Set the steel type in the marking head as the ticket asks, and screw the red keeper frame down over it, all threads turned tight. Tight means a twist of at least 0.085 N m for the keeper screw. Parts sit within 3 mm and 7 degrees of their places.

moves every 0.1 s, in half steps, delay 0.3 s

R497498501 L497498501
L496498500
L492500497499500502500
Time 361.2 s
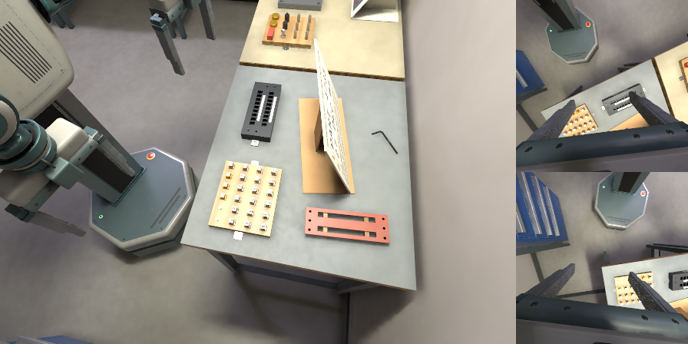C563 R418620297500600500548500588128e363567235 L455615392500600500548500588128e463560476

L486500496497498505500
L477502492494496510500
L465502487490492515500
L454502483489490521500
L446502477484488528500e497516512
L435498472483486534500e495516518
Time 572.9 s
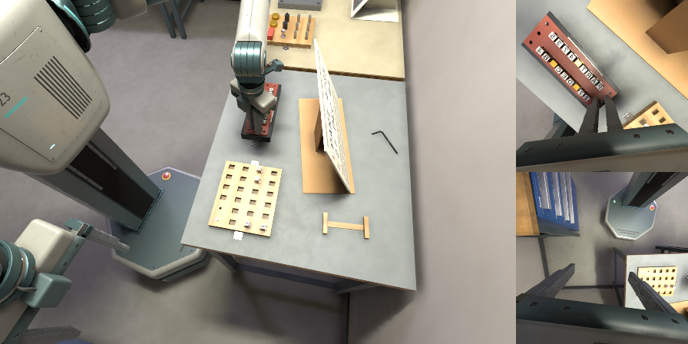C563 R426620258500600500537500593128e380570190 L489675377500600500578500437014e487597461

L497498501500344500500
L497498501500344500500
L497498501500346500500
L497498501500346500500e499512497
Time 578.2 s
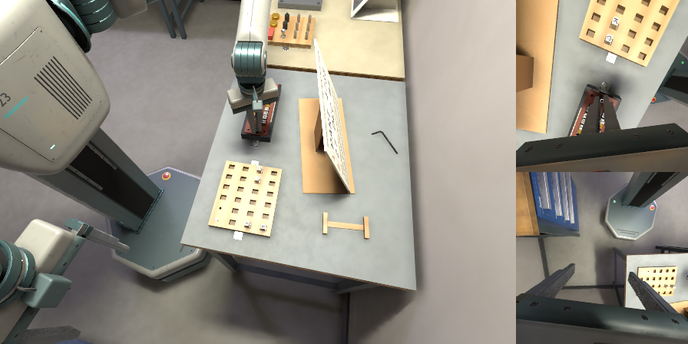C563 R426620258500600500537500593128e380570190 L488675377500600500403500474008e488591460

hold
L497498501500500500510
L497498501500500500505
hold
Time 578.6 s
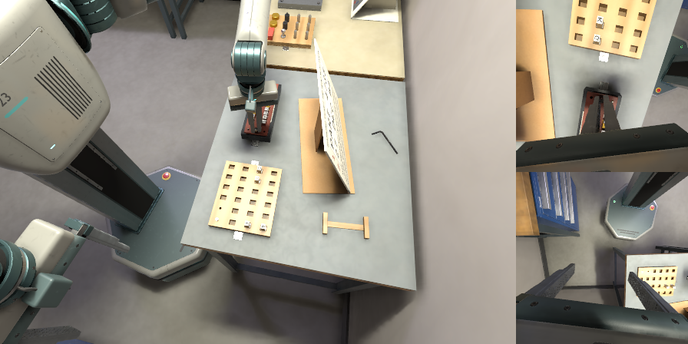C563 R426620258500600500537500593128e380570190 L488675377500600500401500486008e488591461

L500498500
L500498500500492500500
L500498500500454500500
L499498502500408500500
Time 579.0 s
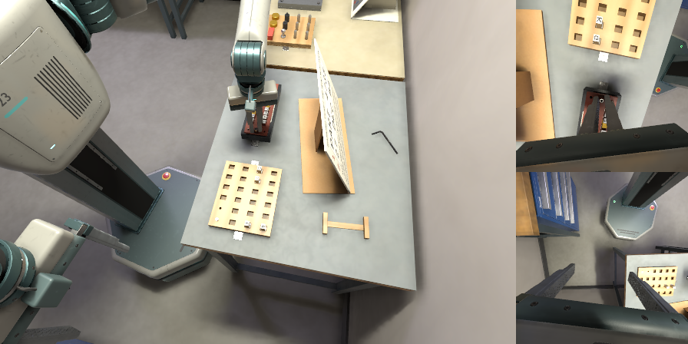C563 R426620258500600500537500593128e380570190 L488675377500600500401500486013e488591461

L499498502500372500500
L497500501500356500500e500510496
L497498501500348500500
L497498501500346500500
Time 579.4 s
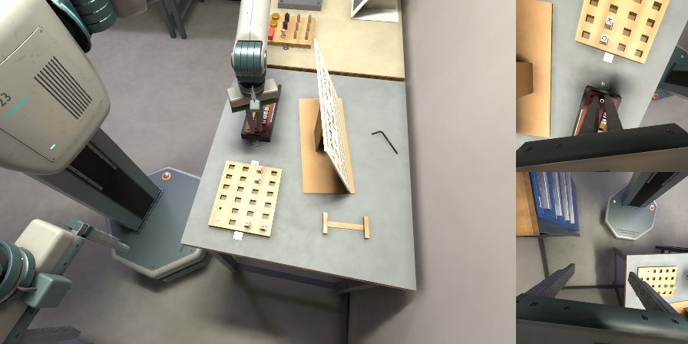C563 R426620258500600500537500593128e380570190 L489675377500600500405500467013e488592461

L497498501500346500500
L497498501502346501500
L499500502502346501500e500514496
L500498500500344500500
